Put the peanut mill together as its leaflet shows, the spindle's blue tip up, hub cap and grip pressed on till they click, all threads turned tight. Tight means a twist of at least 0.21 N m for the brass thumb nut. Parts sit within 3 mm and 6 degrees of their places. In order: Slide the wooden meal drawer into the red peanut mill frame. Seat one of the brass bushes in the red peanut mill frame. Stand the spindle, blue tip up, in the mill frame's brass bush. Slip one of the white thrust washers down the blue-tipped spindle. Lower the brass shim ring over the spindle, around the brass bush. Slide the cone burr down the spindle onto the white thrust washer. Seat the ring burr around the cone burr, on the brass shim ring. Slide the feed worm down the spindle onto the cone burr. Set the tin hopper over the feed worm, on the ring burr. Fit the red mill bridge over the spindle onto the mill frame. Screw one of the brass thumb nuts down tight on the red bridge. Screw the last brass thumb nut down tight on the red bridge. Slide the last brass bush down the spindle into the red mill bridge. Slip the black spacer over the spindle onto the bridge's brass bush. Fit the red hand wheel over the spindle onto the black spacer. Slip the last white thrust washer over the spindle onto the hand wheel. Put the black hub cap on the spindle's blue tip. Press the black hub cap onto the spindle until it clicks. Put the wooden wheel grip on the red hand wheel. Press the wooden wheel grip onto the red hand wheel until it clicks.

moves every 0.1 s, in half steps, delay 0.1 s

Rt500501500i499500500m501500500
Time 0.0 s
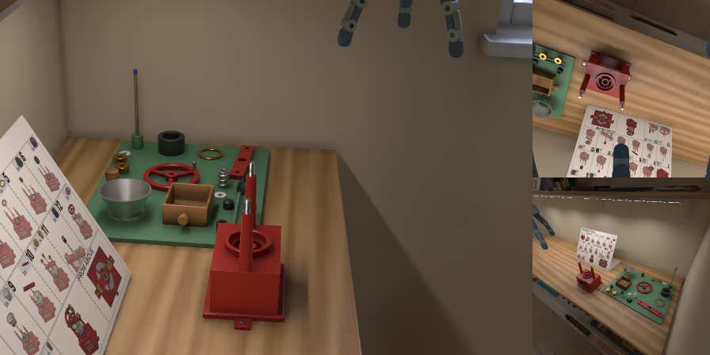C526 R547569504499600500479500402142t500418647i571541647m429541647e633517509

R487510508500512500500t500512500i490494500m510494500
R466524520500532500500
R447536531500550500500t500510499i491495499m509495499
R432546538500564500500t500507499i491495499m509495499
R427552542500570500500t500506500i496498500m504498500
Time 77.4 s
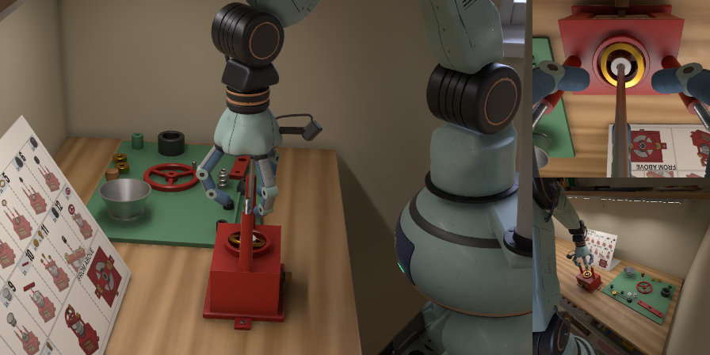C526 R497634502503600500446502416059t500462640i532519639m468518638e555526547

hold
hold
hold
hold
hold
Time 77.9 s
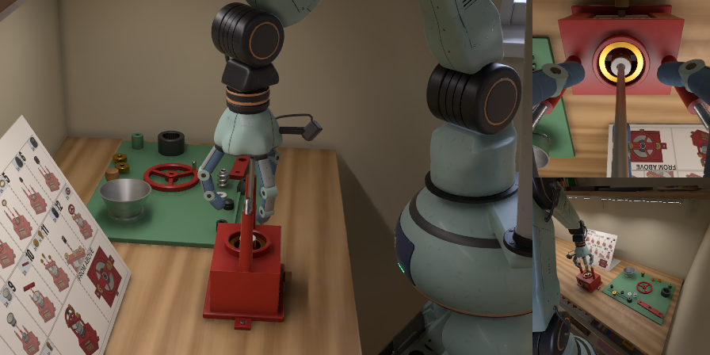C526 R497634502503600500446502416068t500458644i536521644m464521644e555526547

hold
hold
hold
R500498500
hold
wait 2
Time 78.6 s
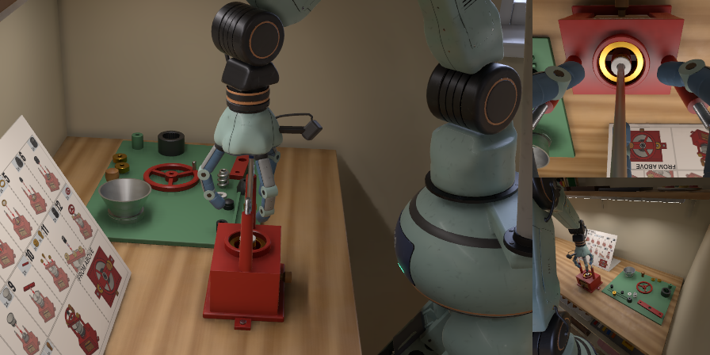C526 R497634502503600500446502416068t500458644i536521644m464521644e555526547

hold
Rt500498501i502501501m498501501
Rt500489504i510506504m490505504
Rt500478505i522513505m478512505
Rt500470502i529517501m471517501
Rt500474499i525514498m476514498
Rt500485498
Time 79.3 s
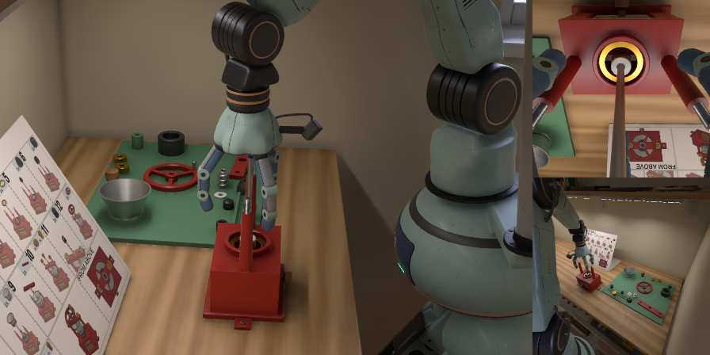C526 R497634502503600500446502416125t500430649i561536649m438535649e555526547

Rt500492498
Rt500496499
hold
hold
R500470503500496500500t500513500i490494500m510494500
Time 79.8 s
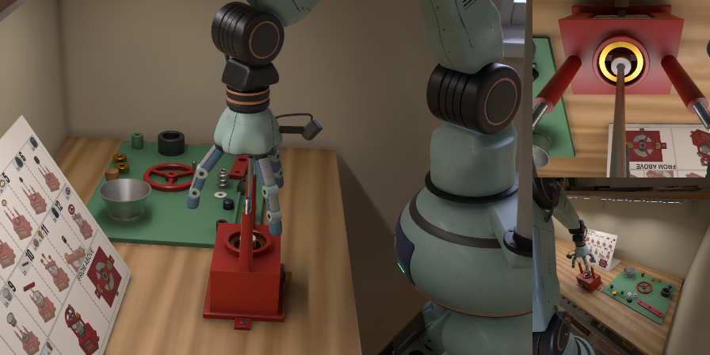C526 R497634502503600500446502416142t500418647i571541647m430541647e555526547

R502440504500494500500t500512500
R505418511500492500500t500510499i491495499m509495499
R505408521500490500500t500506499i491495499m509495499
R507408539500490500500t500506500i490494500m510495500
R514422556500490500500t500506500i489494500m510494500
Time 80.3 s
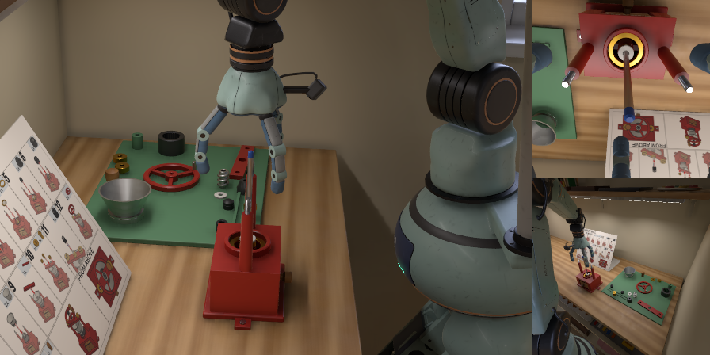C526 R498617505503600500451502413119t500432646i558534646m442533647e562522552

R520448577500490500500t500506500i489494500m511494500
R523478594500490500500t500507500i490494500m510494500
R521508595500490500500t500508500i489494500m510494500
R520528594500490500500t500509500i489494500m510494500
R516542592502490501500t500509500i490494500m510494500
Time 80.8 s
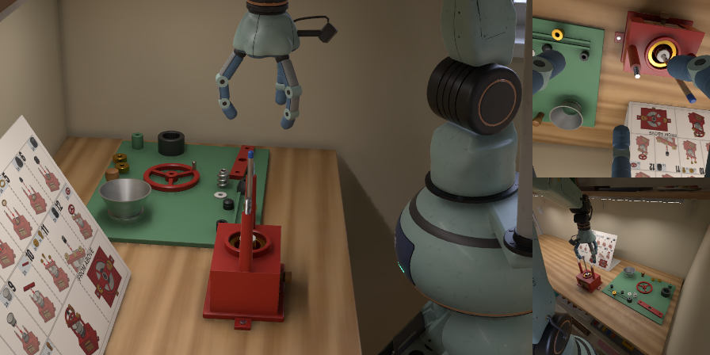C526 R504607529502600499461500408084t500444647i541524647m459524647e579518564

R514550588502490501500t500509500i490494500m510494500
R513556587502490501500t500511500i490494500m510494500
R509560585502490501500t500512500i491495500m509495500
R507564581502490501500t500512500i496497500m505497500
R506568579502490501500t500512500i497498500m503498500
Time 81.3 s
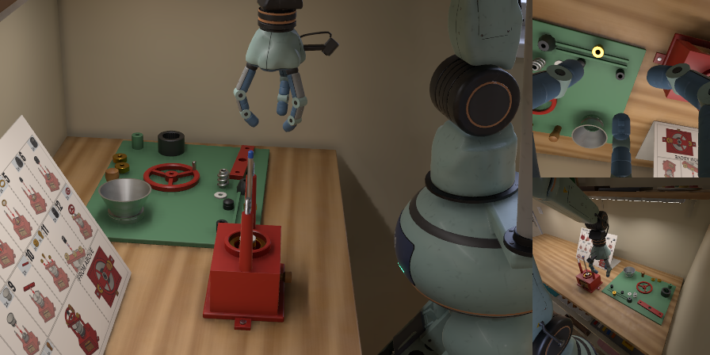C526 R507620550501600499469500405054t500459647i527516647m472516647e582517564

R501568576502490501500t500504499i494496498m506497498
R496570575502490501500t500515495i479488491m521488491
R490572574502490501500t500506499i494496498m507496498
R484572572502492501500t500518494i483490491m517490491
R470566564502492501500t500496503i512507505m488507505
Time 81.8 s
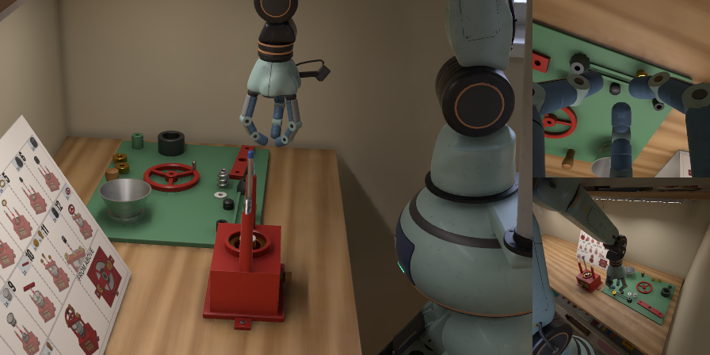C526 R507639572501600499478499402019t500476644i513507642m487507642e571519565

R460560555502492501500
R456540535502492501500
R461522517
R478508504502498501500
R493502500
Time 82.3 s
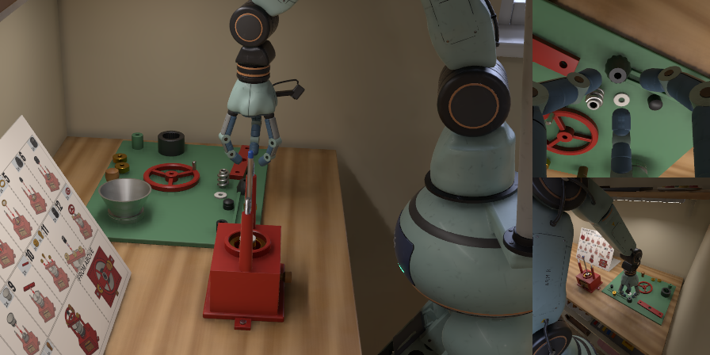C526 R497652584501600500485500401039t500472647i524514647m476514647e553525570

hold
hold
R497520500500508500500
R496540499500516500500
R497554500500514500500
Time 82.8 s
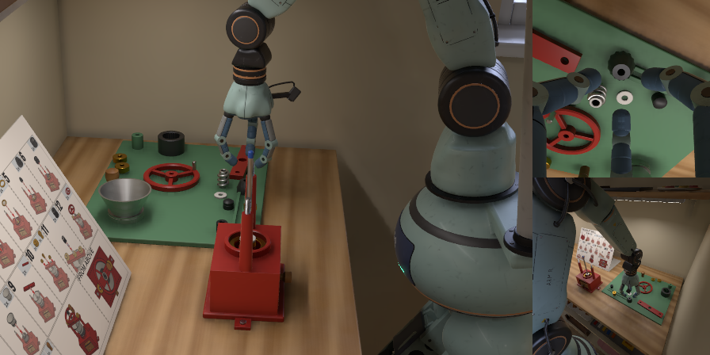C526 R496655584500600500481500402040t500472647i524514647m476514647e549527570

R500558500499510502500
R500548500
R500532500
R501516498
R501506498
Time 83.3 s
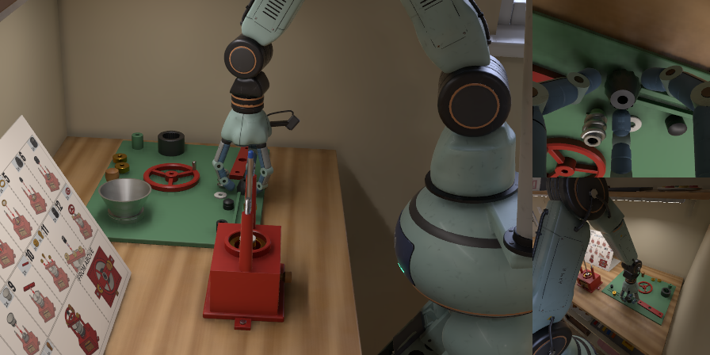C526 R495667584500600499475499403040t500472647i524514647m476514647e542532572

hold
hold
Rt500506500i495498500m505497500
hold
Rt500506500i495497500m505497500
Rt500506500i495497500m505497500
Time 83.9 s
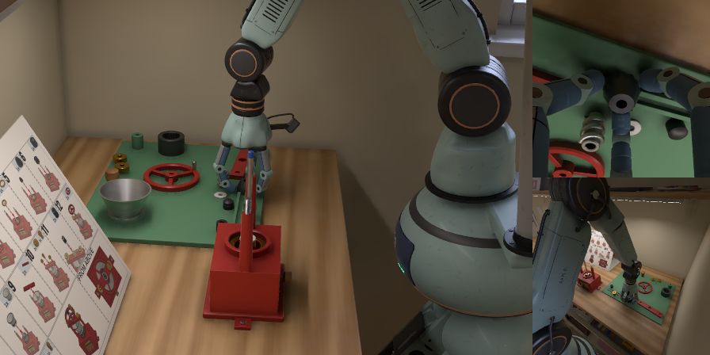C526 R496667584500600499475499403033t500476647i521513647m479512647e542532572

Rt500502499i499499499m502499499
Rt500506497i493496496m507496496
Rt500510495i488493493m513493493
Rt500513494i485491492m516491492
R500496500
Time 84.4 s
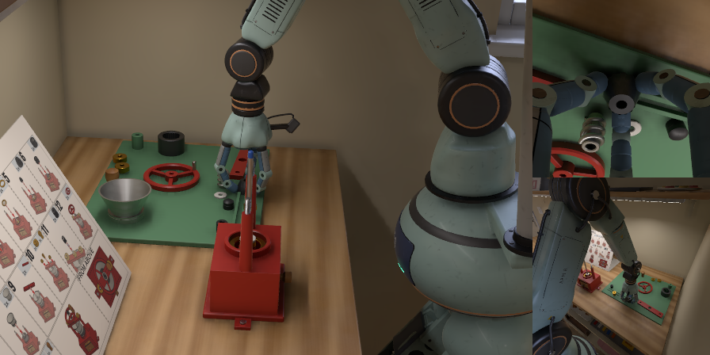C526 R496667584500600500475500403027t500479646i519511646m481511646e541532572

R500488497
R500470483500502500500
R501450460500506500500i486492494m514492493
R500438437500508500500i489495495m511492494
R501434425500508500500t500511496i492496497
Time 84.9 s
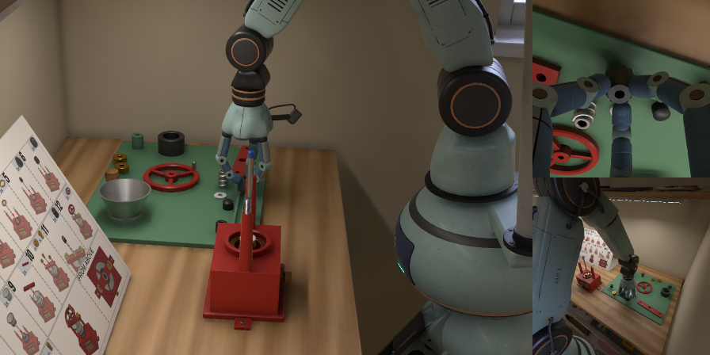C526 R496659578500600500472500404009t500486643i510506642m490506642e546529570

R501434425500510500500i496497498m504497498
R502434423500510500500t500494505i506503506m494504506
R501450440t500495505i505503506m495504506
R499476470498502499500t500498504i503502505m496503505
Rt500503501i498499501m501500502
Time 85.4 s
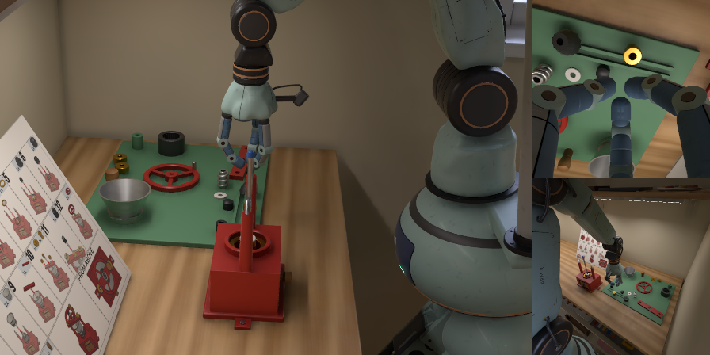C526 R496644560499600501466500406011t500486646i512506646m489506646e560522563

Rt500505500i496498500m503498500
Rt500505500i495497500m504498500
Rt500505500i496498500m505497500
R500504503500508500500t500489500i509506500m492505500
R501512513500526500500t500478500i520512500m480511500
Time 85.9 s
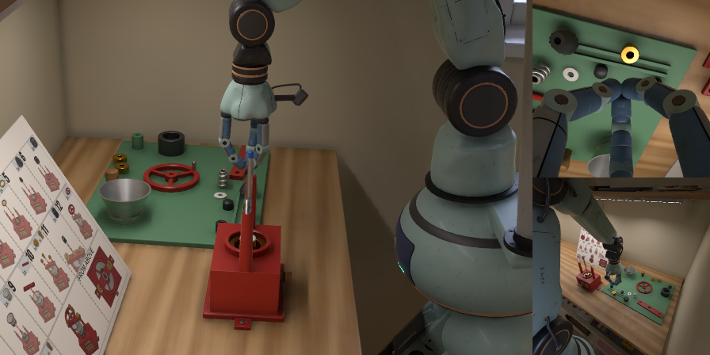C526 R496644560500600500463500407004t500490647i509505647m491505647e560522563

R502520526500546500500t500478500i519511500m481511500
R503526534500560500500
R504530539500568500500
R504532539500574500500
R504532539501574498500
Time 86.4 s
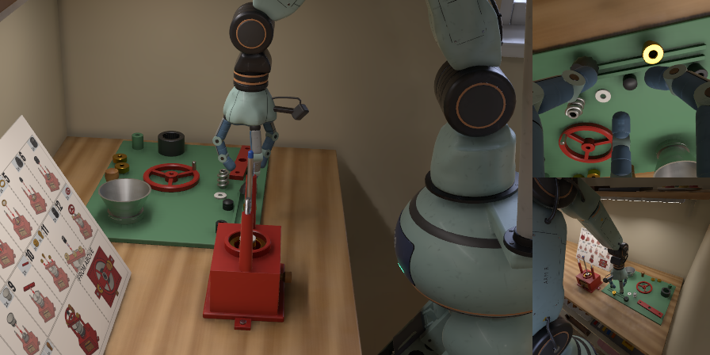C526 R497651569500600499419500441047t500468647i527516647m472516647e555524565

R504530539503572500500
R503530538502570501500
R503528534502564501500
R503528527500550500500
R502530514500526500500
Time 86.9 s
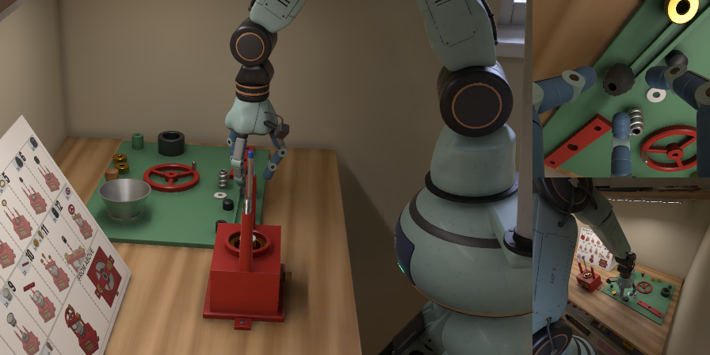C526 R498659579500600500400500498048t500468647i527516647m472516647e549527569

R501528506
R503522507
R506516509500500500500
R508508513
R507502517
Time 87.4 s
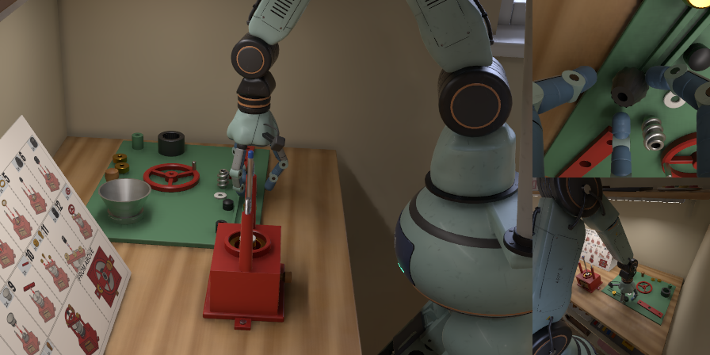C526 R499665581500600500400500501048t500468647i527516647m472516647e545529570

R507500517
R507498517
R507498517
R507500515500496500500
R504500508500490500500
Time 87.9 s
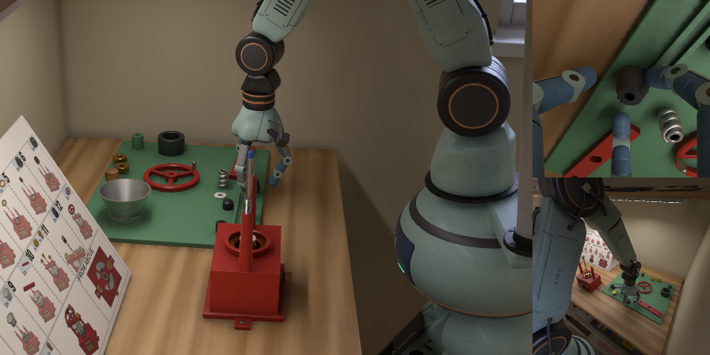C526 R501665585500600500400500501048t500468647i528516647m472516647e546529572

R500500500500476500500
R497500493500456500500
R497500491500446500500
R497500493500454500500
R498500496500470500500
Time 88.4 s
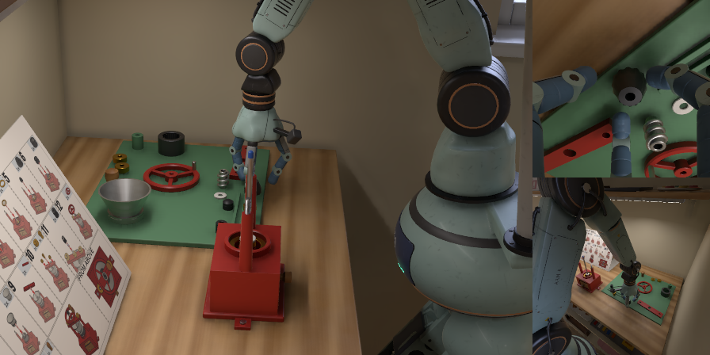C526 R500665585500600500406500465048t500468647i528516647m472516647e546529572

R498500499500486500500
hold
hold
R500508497500498500500
R499514494
